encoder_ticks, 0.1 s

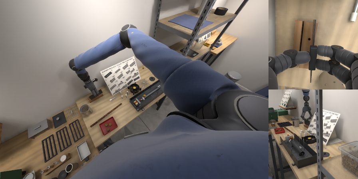R joints 86 3 -114 80 -67 2 -32, 749 135 946, -4 -1 -100, -94 -33 4, 8, tips 0 -16 158, 15 14 160, -15 14 160. Torso joints 924. Base. Head -24 55. Camera 125 -31 1729, 52 -23 -82, -41 -91 0
3032,2084,756,2958,1285,2071,1686,8,0,-16,158,15,14,160,-15,14,160,924,0,0,2048,1776,2672

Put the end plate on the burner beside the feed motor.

3042,2113,749,3028,1286,2055,1659,0,0,-5,152,15,5,155,-15,4,154,924,0,0,2048,1776,2671
